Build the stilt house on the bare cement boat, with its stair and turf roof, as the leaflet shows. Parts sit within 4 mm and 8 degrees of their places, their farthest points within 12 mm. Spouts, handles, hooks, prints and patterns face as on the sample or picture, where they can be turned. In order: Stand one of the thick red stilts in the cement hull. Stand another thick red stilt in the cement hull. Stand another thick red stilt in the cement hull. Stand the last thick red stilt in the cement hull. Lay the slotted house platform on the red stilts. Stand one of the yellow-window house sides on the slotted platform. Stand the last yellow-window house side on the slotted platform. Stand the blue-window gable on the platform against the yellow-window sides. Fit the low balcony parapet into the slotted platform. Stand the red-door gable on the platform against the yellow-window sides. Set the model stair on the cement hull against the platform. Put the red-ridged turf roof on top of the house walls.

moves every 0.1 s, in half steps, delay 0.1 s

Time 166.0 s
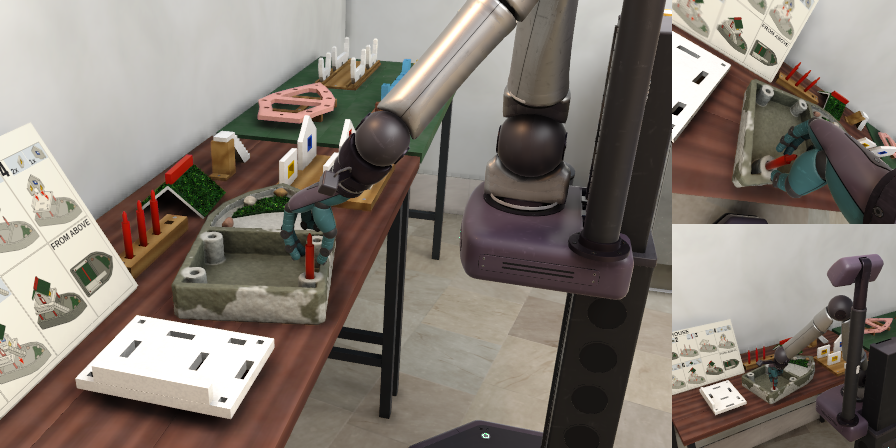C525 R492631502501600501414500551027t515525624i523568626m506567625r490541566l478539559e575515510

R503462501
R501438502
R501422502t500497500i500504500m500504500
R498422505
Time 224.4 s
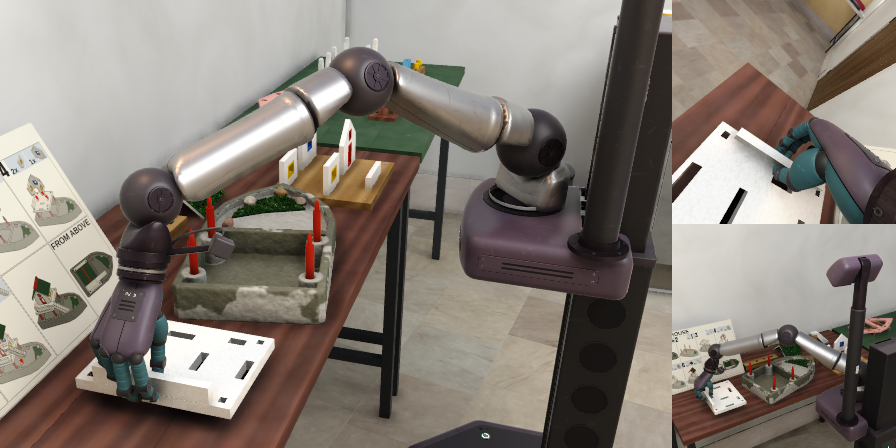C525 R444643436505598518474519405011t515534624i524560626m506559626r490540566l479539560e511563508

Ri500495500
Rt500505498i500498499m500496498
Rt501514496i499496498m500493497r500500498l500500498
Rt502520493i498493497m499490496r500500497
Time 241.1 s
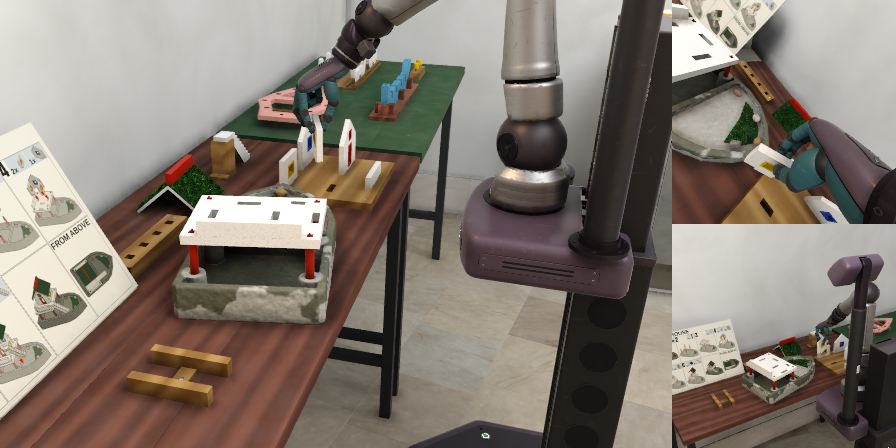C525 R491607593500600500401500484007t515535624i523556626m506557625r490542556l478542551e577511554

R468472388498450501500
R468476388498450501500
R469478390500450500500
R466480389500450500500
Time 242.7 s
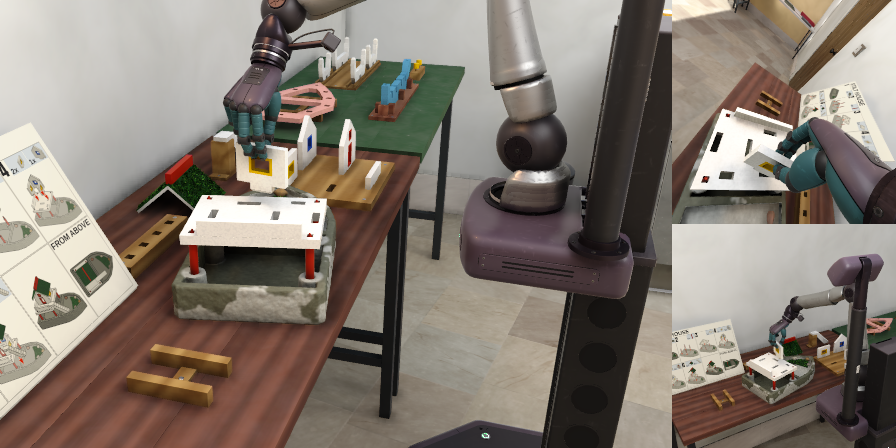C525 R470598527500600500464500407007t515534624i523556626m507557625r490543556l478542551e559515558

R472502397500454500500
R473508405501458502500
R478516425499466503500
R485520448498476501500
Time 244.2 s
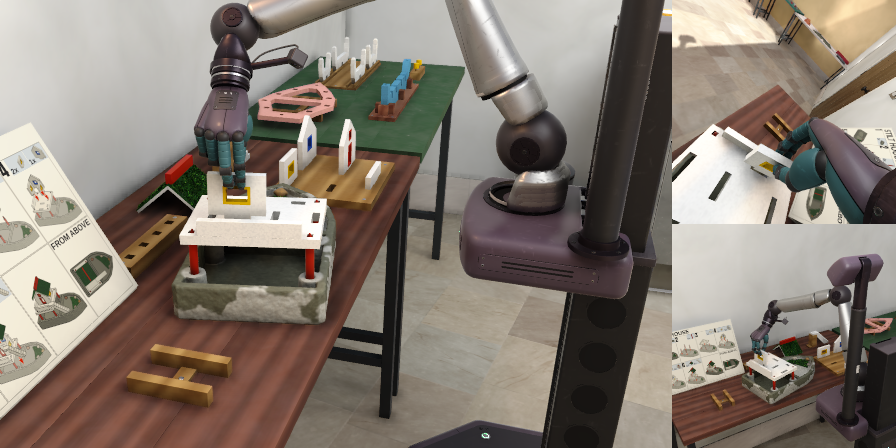C525 R464602508500600499493499400007t515534624i523556626m507557625r490543556l478542551e543522559

hold
hold
R503500501501502497500
R502504499501506497500
R500506500500508496500
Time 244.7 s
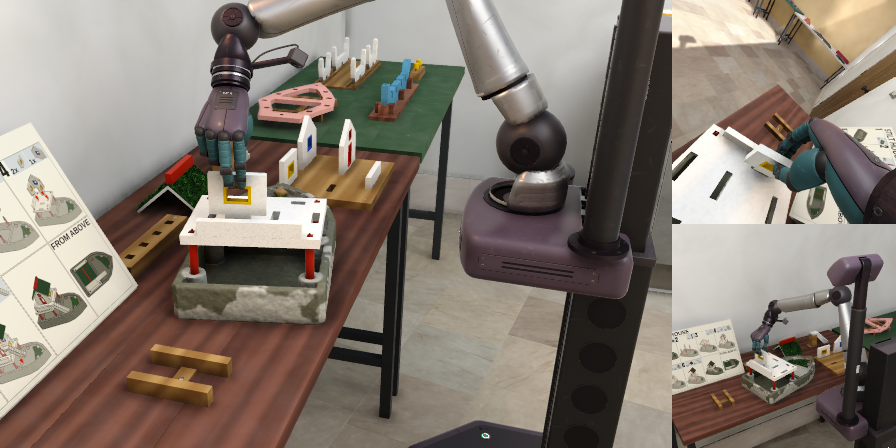C525 R464602508501600500492500400007t515534624i523556626m507557625r490543556l478542551e543522559

R500508500499508496500
R500508500
R502510499
R503510501
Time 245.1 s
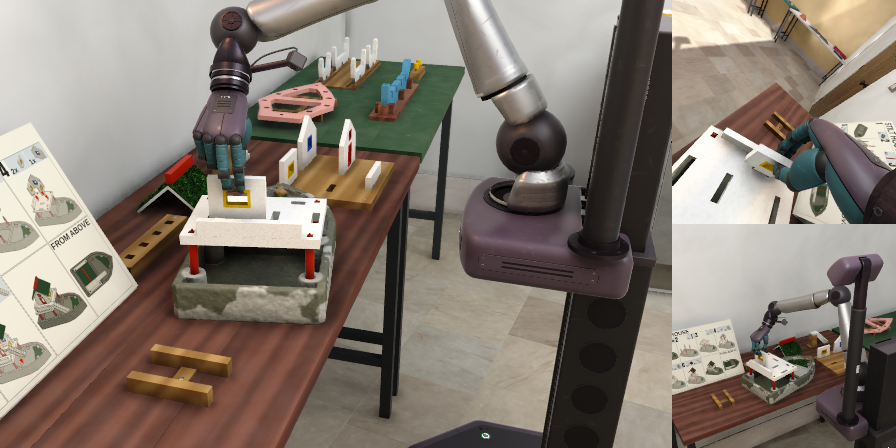C525 R464603508502600499489500401007t515534624i523556626m507557625r490543556l478542551e542523559

R503510501
R503512501
R503512501
R503512501
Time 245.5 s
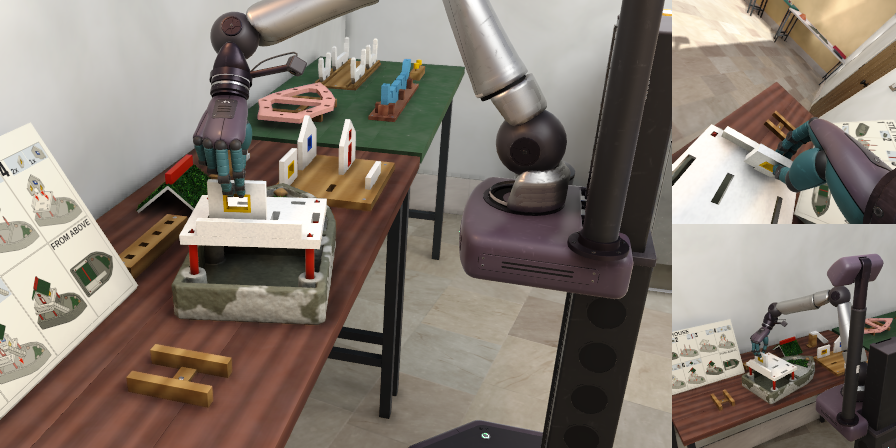C525 R464605507502600499489499401007t515534624i523556626m507557625r490543556l478542551e541523559

R503512501
R503514501
R503518501
R503520503
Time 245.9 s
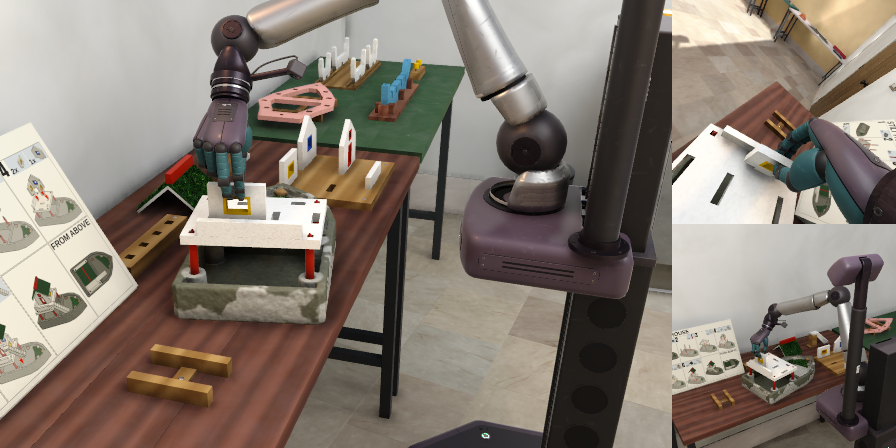C525 R464606507502600499489499401007t515534624i523555625m507557625r490543556l478542551e541523559

R503520503
R503518503
hold
hold
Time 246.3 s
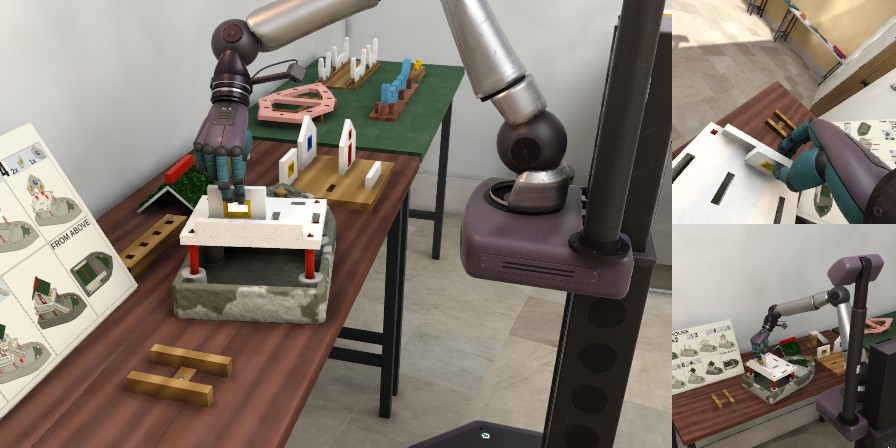C525 R464608507502600499489499401007t515534624i523555625m507557625r490543556l478542551e540524559

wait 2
R503512501t504521492i498487494m499493497
R503516501t505523491i497486494m499492497
R503520501
R505520502
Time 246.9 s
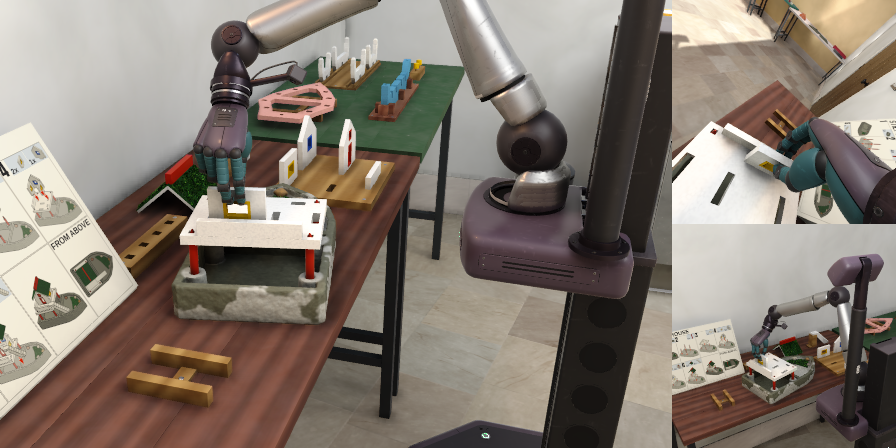C525 R464609507502600499489499401006t515535624i523556625m506557625r490543556l478542551e540524559

R503520503i498485493
R503524503
Rt503523491i498487495m499490495
hold
R503522503501500497500
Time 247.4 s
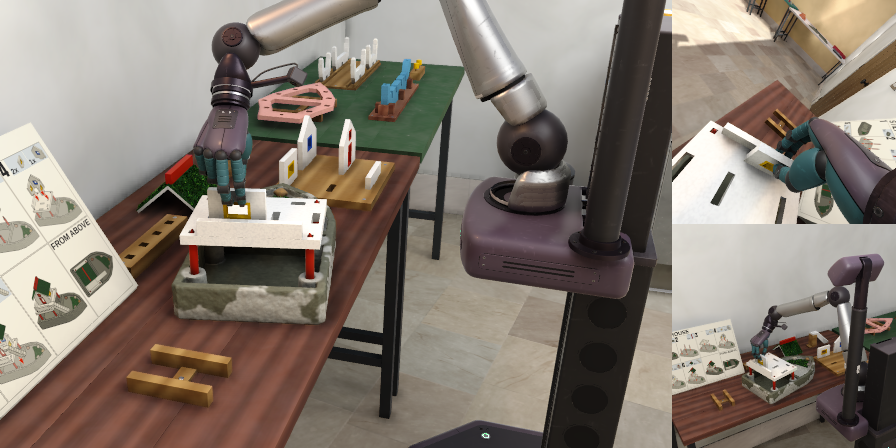C525 R464609507502600499489499401006t515535624i524555625m505557624r490543556l478542551e540524560

R503522503
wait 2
R503516503
R503508503
R503502503
R503496503
R503496503
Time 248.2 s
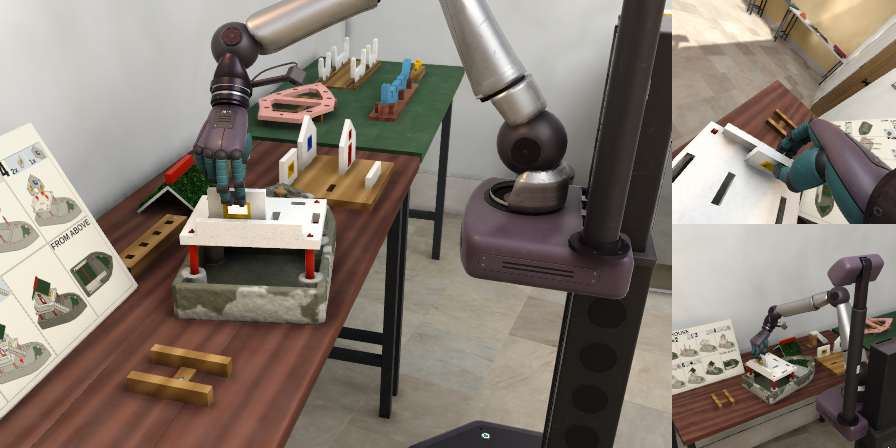C525 R464609507503600499489500401006t515535624i524556625m505557624r490543556l478542551e540524559

Rt502518493i498490496m500492496
Rt501506498i499497499m500497499
Rt500499500i500501500m500501500
Rt500497500i500503500m500503500
Rt500495500i500505500m500505500
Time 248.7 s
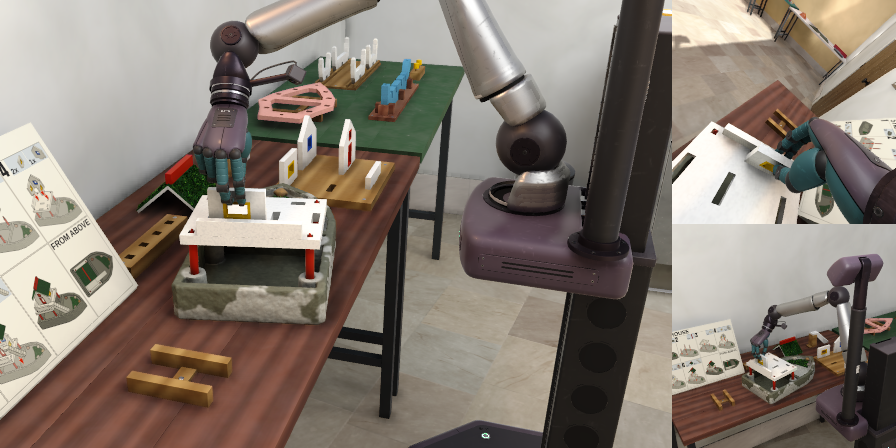C525 R464608507503600499489500401010t515533624i524557626m505558625r490543556l478542551e540524559

Rt500490500i501513500m500510500r500498503l500498504
Rt500494500i500510499m500508500r500497504l500499503
Ri499506499m501505500r500499505l501498505
Ri499501500r500499503
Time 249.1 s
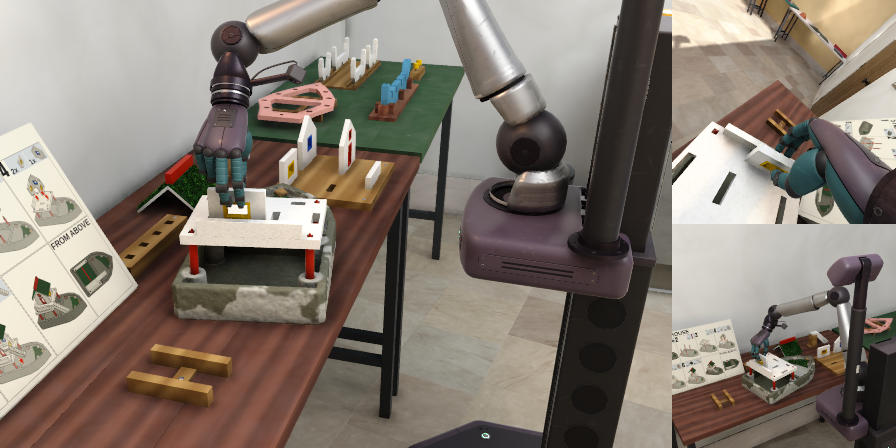C525 R464608508503600499489500401028t515525624i524568625m505568625r490541559l478540554e540524559

Rl500500502
Rr500500502l500500502
Rr500500502
Rr500500502
Rr500500502l500500502
Rr500500502
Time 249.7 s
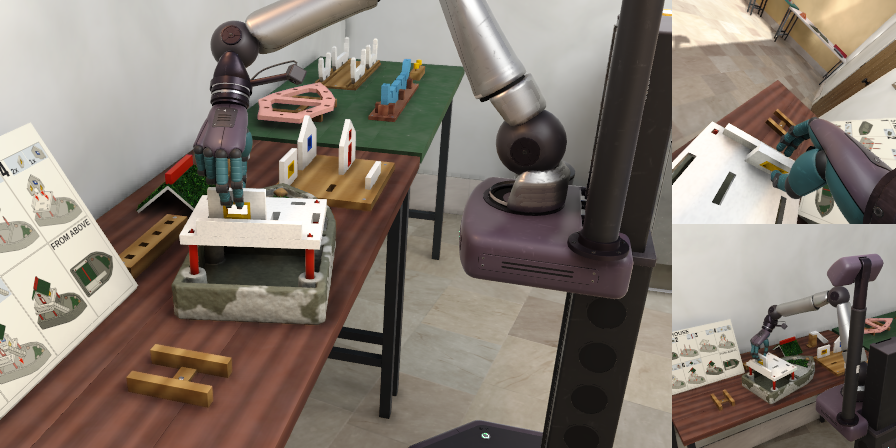C525 R464608508503600499489500401028t515525624i524569625m506568625r490540565l478539559e540524559

Rr500500502
Rl501500501
R503496501
R503480501
R503464501t500497500i500503500m500503500
R503450503
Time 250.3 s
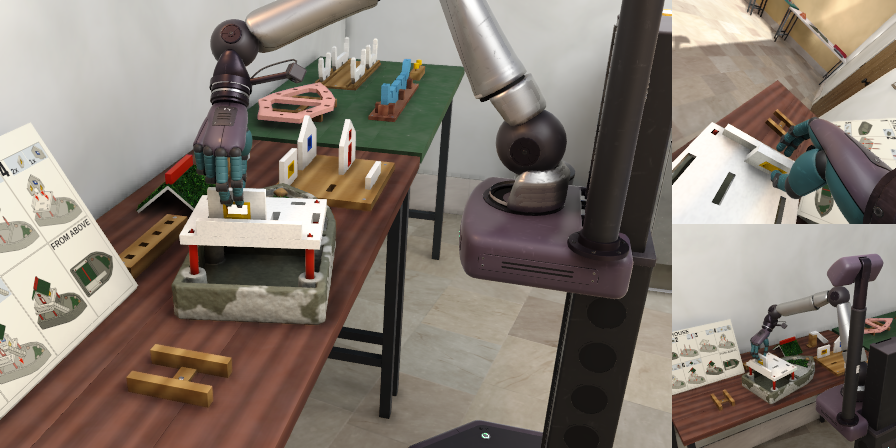C525 R464606507503600499489500401029t515525624i524569625m506569625r490540566l479539560e541523559

R504448509500504500500i500502500
R506456530500512500500
R508470553500522500500
R512488584501534502500
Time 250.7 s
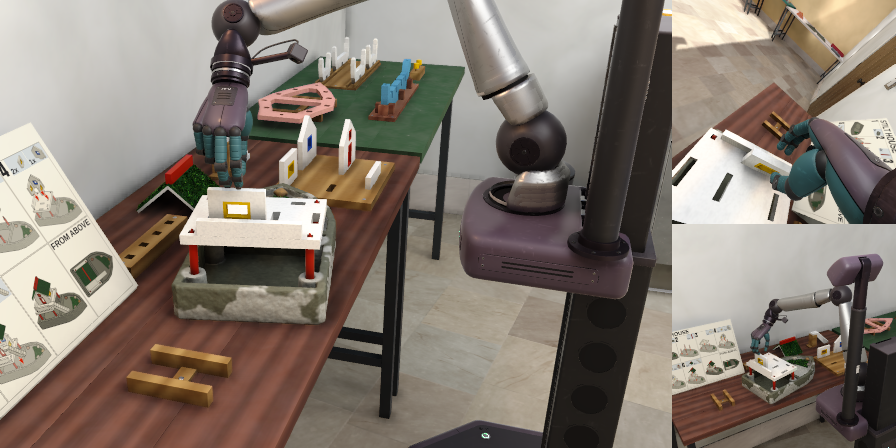C525 R464599511503600499484500401034t515522624i524571625m506571625r490540566l479539560e545521559

R514502604501542502500
R516512619501548502500
R516518625500550500500
R517522627500552500500
